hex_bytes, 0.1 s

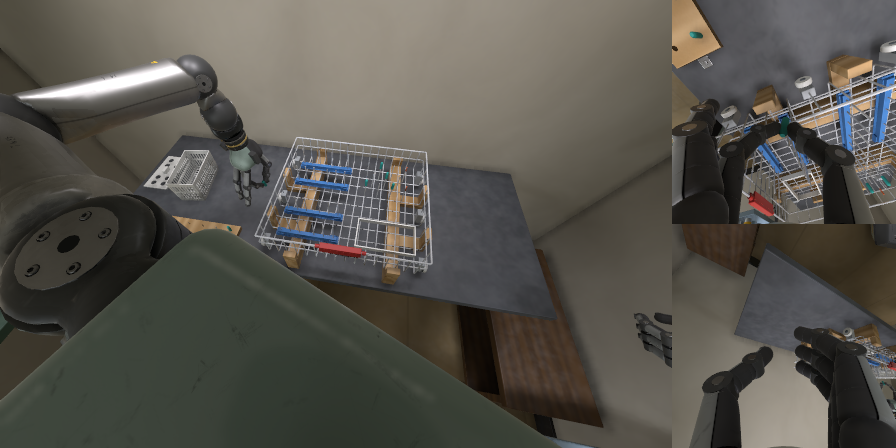R 616 466 63, -13 77 63, -91 16 -38, 25, tips 0 -22 145, 23 20 147, 0 21 146, -23 20 147. L -234 534 495, 16 99 1, 58 -10 81, 4, tips 0 12 145, 23 -78 145, 0 -10 146, -23 -87 141. Base. Camera 733, 0 85 53, 100 0 0

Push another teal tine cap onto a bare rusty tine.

800800800800800800CD38008008008008008008008008008008008006FE8F57FB7C47F778EFFF800800800800800800800800800800800800800800800
